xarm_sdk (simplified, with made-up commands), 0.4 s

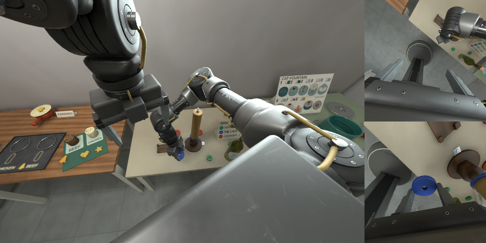R 387 -183 816, -22 -20 -95, 67 -75 0, 57. L 314 -44 1252, 0 0 -100, 0 -100 0, 110. Base. Camera 117 -39 1493, 55 -32 -77, -50 -86 0
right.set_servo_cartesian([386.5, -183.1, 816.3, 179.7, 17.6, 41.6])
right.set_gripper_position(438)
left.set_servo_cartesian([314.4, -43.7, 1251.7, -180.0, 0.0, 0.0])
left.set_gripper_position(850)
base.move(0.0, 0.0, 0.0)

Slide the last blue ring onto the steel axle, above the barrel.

right.set_servo_cartesian([388.3, -188.3, 939.0, 180.0, 18.1, 12.7])
right.set_gripper_position(362)
left.set_servo_cartesian([314.1, -43.6, 1251.7, -180.0, 0.0, 0.0])
